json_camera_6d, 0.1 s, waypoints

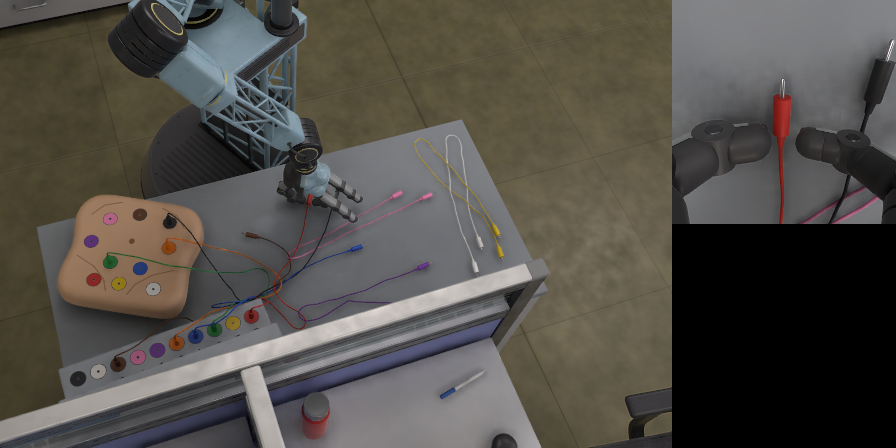R -71 -57 2074, 2 49 87, 98 18 -13, 16, tips 0 -21 158, 30 125 157, 0 18 160, -30 124 157. Base. Camera 1811, 6 -48 -88
{"arm": {"position": [-0.071, -0.057, 2.074], "rotation": [0.218, -0.853, 0.475, 0.976, 0.179, -0.126], "gripper": 0.016, "thumb": [0.000, -0.021, 0.158], "index": [0.030, 0.125, 0.157], "middle": [0.000, 0.018, 0.160], "ring": [-0.030, 0.124, 0.157]}, "base": [0.000, 0.000, 0.000]}

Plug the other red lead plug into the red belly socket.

{"arm": {"position": [-0.071, -0.053, 2.085], "rotation": [0.208, -0.854, 0.476, 0.978, 0.170, -0.122], "gripper": 0.016, "thumb": [0.000, -0.021, 0.158], "index": [0.030, 0.125, 0.157], "middle": [0.000, 0.018, 0.160], "ring": [-0.030, 0.124, 0.157]}, "base": [0.000, 0.000, 0.000]}
